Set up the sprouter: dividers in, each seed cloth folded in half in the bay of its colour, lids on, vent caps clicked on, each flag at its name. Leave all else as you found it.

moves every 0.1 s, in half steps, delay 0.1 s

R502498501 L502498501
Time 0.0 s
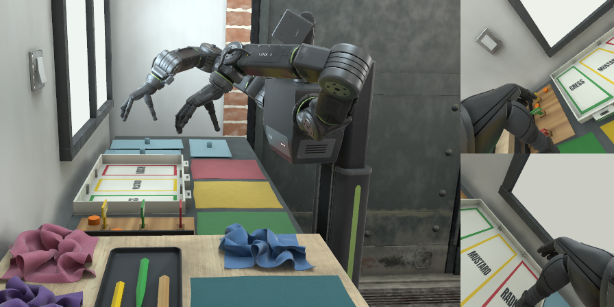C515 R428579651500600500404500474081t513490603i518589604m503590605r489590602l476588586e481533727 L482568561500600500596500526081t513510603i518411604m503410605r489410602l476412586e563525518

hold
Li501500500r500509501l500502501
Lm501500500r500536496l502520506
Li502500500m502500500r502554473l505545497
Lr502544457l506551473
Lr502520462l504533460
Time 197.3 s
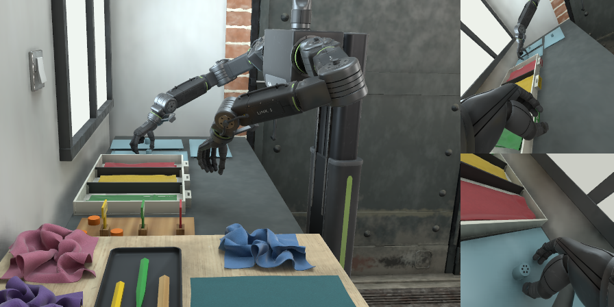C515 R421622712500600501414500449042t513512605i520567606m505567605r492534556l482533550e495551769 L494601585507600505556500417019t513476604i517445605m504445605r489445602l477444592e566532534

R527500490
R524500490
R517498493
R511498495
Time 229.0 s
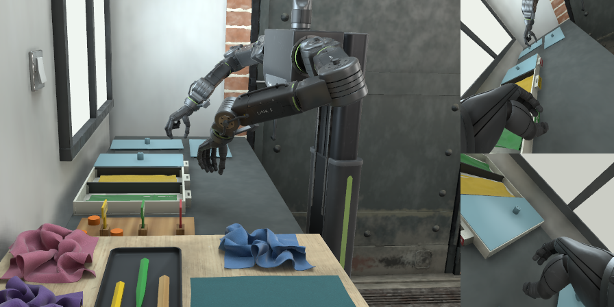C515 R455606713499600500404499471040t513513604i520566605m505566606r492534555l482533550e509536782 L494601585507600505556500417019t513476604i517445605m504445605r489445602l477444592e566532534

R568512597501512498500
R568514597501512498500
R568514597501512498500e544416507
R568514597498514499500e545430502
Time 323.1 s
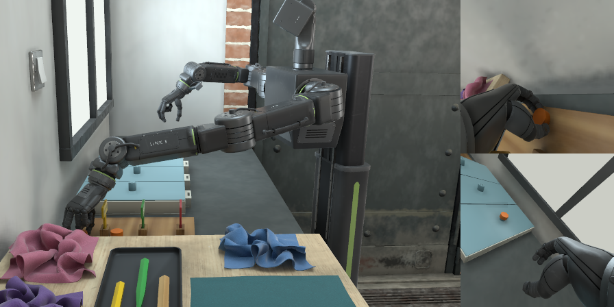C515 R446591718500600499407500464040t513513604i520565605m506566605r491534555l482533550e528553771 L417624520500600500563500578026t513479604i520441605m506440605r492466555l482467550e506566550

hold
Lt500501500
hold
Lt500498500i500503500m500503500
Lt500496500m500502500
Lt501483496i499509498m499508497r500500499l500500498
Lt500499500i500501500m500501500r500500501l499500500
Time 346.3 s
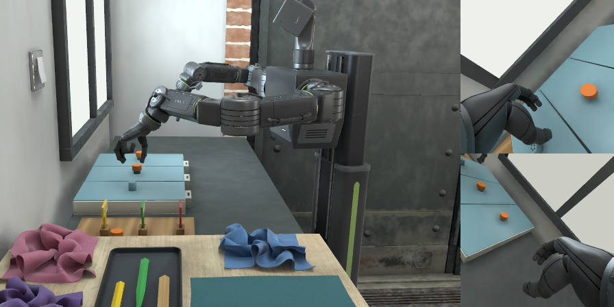C515 R446591718500600499407500464040t513513604i520565605m506566605r491534555l482533550e528553771 L432600599500600500600500503041t513487605i520434605m506434606r492466555l482467550e509555544

L506494429498458499500e517464483
Re496498499 L506494429500458500500e515462486
L508494427500460500500e513460489
L508494427500460500500e511462491
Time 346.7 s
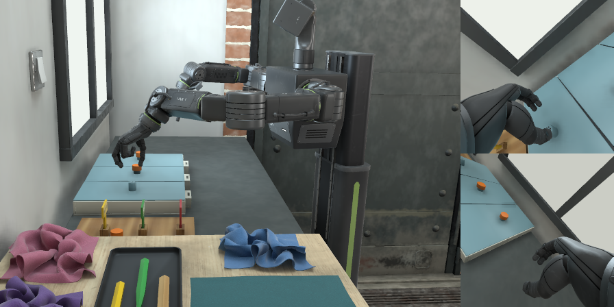C515 R446591718500600499407500464040t513513604i520565605m506566605r491534555l482533550e528553771 L433600587500600500596500527041t513487605i520434605m506434606r492466555l482467550e512551541

L508496427500460500500e514464490
L508496427500458500500e512466494
L508498427500458500500e510466497
L508498427498458499500e507466500
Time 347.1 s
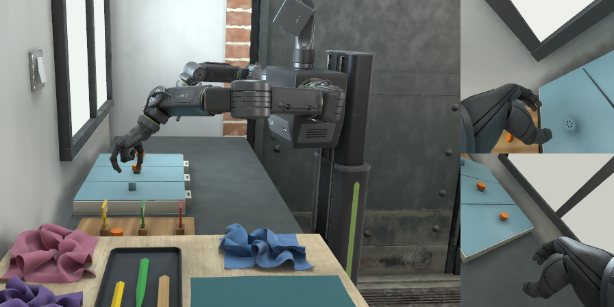C515 R446591718500600499407500464040t513513604i520565605m506566605r491534555l482533550e528553771 L434599575500600500587500549041t513487605i520434605m506434606r492466555l482467550e515544539

L506498426497460500500e506468502
L508498427497460500500e505470503
L506498426500460500500e500472507
L508498427500458500500e500476507
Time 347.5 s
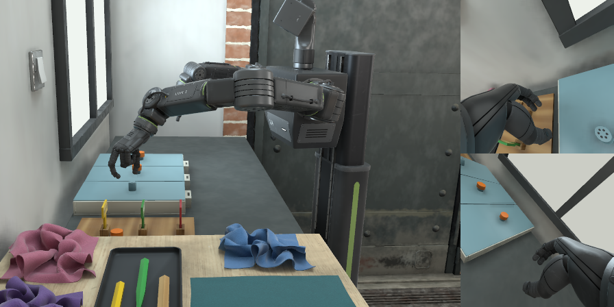C515 R446591718500600499407500464040t513513604i520565605m506566605r491534555l482533550e528553771 L435599562500600500573500568041t513487605i520434605m506434606r492466555l482467550e516539539

L506498429500458500500e497476510
L506498429500460500500e497478510
L506498429500460500500e495484511
L506498426497460500500e494494508
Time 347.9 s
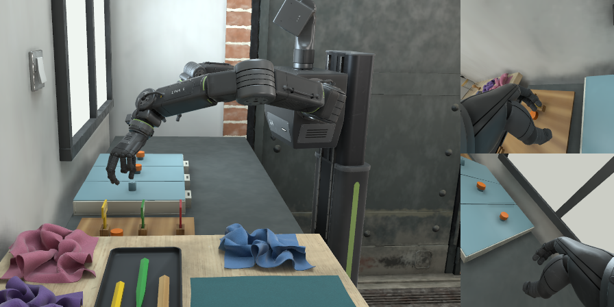C515 R446591718500600499407500464040t513513604i520565605m506566605r491534555l482533550e528553771 L436599550500600500554499584041t513487605i520434605m506434606r492466555l482467550e516535540

L506500426497458500500
L508500427497458500500
L508500427500458500500e490510507
L508502427500460500500e485504514
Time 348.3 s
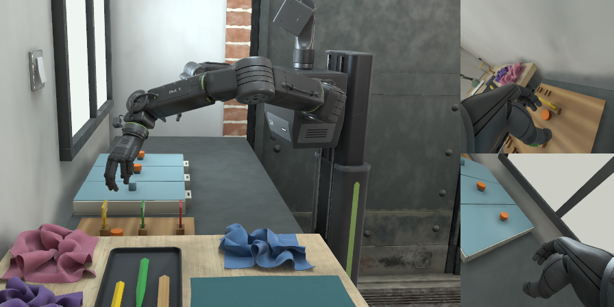C515 R446591718500600499407500464040t513513604i520565605m506566605r491534555l482533550e528553771 L436599538500600500533500594041t513487605i520434605m506434606r492466555l482467550e516534541

L505516435500464500500e480510518
L505536445499470502500e477522515
L504554463497480500500
L504562481
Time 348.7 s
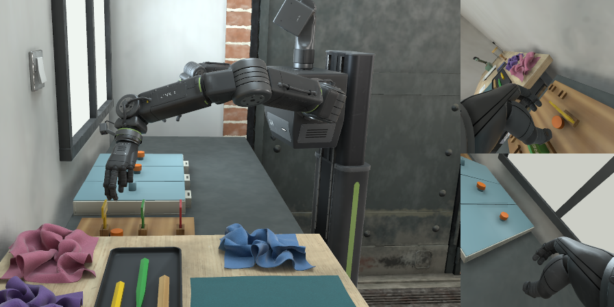C515 R446591718500600499407500464040t513513604i520565605m506566605r491534555l482533550e528553771 L437601527500600500512500599041t513487605i520434605m506434606r492466555l482467550e513536543

L503552492
L504540498500498500500
L503524500
hold
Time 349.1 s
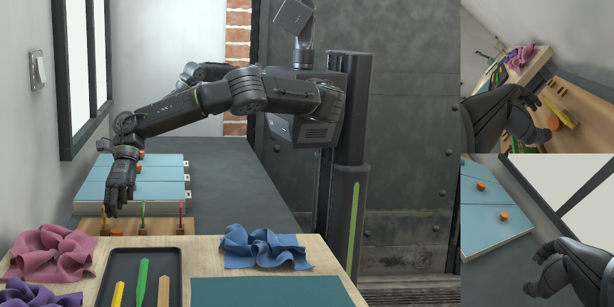C515 R446591718500600499407500464040t513513604i520565605m506566605r491534555l482533550e528553771 L437611524500600500507500600041t513487605i520434605m506434606r492466555l482467550e511541544

hold
L503500500
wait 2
L504506498
L504516498
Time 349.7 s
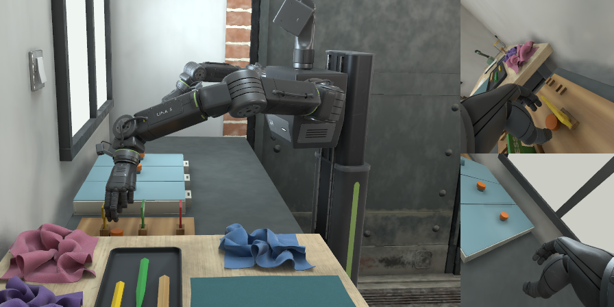C515 R446591718500600499407500464040t513513604i520565605m506566605r491534555l482533550e528553771 L437612524500600500506500600041t513487605i520434605m506434606r492466555l482467550e511542544

L504526498
L502530497
L501532498
L503532500
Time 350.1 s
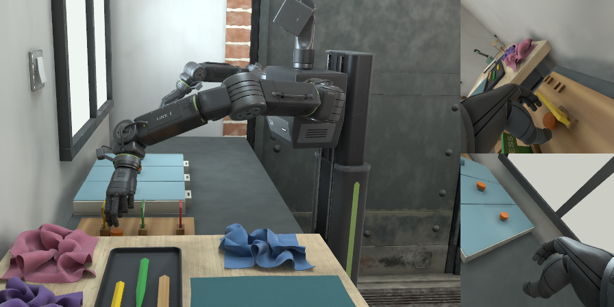C515 R446591718500600499407500464040t513513604i520565605m506566605r491534555l482533550e528553771 L437616524501600500507500600041t513487605i520434605m506434606r492466555l482467550e510544544

L503530500
L503526500
L503520500
L503514500
